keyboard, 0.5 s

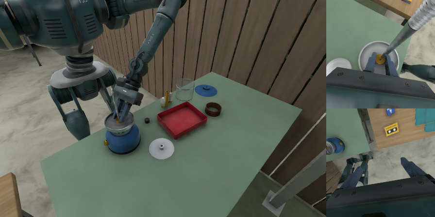R -552 116 230, 0 100 0, -76 0 -66, 110. L -172 426 447, -38 74 -55, -83 -1 56, 25. Base. Camera 570, 0 65 76, 100 0 0

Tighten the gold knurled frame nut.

L> a1 r1 w1 e49 x6
